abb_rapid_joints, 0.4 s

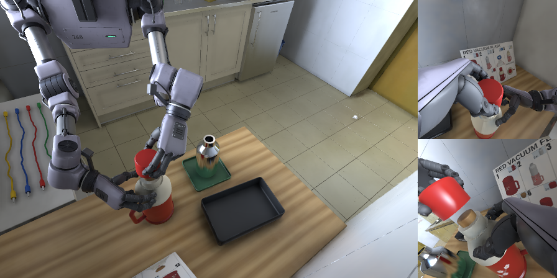R joints 53 -20 41 54 -58 5, 671 163 183, -29 88 -37, 95 31 0, 76, tips 16 1 124, 24 87 125, 5 96 125, -11 41 61, -27 38 56. L joints 45 4 94 30 -93 31, 666 182 297, 6 -61 -79, -100 -9 0, 58, tips 15 -9 125, 24 -81 126, 5 -82 125, -12 -42 56, -28 -40 51. Torso joints 381. Base. Camera 1031 241 776, -65 18 -74, 19 98 7
T_ROB_R: MoveAbsJ [53.3,-19.6,41.4,53.8,-58.5,5.3], vmax, fine, tool0;
T_ROB_R: g_MoveTo 75.9;
T_ROB_R: Set_thumb [16.2,0.8,124.1];
T_ROB_R: Set_index [24.2,87.2,125.2];
T_ROB_R: Set_middle [5.0,96.2,124.8];
T_ROB_R: Set_ring [-11.5,41.0,61.3];
T_ROB_R: Set_little [-27.2,38.0,55.8];
T_ROB_L: MoveAbsJ [45.1,4.0,94.5,29.9,-93.2,31.3], vmax, fine, tool0;
T_ROB_L: g_MoveTo 57.7;
T_ROB_L: Set_thumb [14.6,-9.2,124.6];
T_ROB_L: Set_index [23.6,-81.4,125.6];
T_ROB_L: Set_middle [5.0,-82.4,125.2];
T_ROB_L: Set_ring [-11.7,-42.2,56.0];
T_ROB_L: Set_little [-27.7,-39.9,50.5];
Set_torso [380.8];
Set_base [0.0,0.0,0.0];

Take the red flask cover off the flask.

T_ROB_R: MoveAbsJ [53.0,-19.6,41.5,53.7,-58.4,5.1], vmax, fine, tool0;
T_ROB_R: g_MoveTo 61.0;
T_ROB_R: Set_thumb [12.7,9.1,124.3];
T_ROB_R: Set_index [24.2,83.9,125.5];
T_ROB_R: Set_middle [5.0,92.6,125.1];
T_ROB_R: Set_ring [-11.4,41.0,61.2];
T_ROB_R: Set_little [-27.1,37.8,56.4];
T_ROB_L: MoveAbsJ [39.9,5.7,104.9,30.3,-97.6,34.6], vmax, fine, tool0;
T_ROB_L: g_MoveTo 42.7;
T_ROB_L: Set_thumb [17.1,-41.7,118.6];
T_ROB_L: Set_index [22.7,-65.9,123.6];
T_ROB_L: Set_middle [5.0,-66.2,121.4];
T_ROB_L: Set_ring [-11.6,-42.3,55.9];
T_ROB_L: Set_little [-27.5,-40.0,50.4];
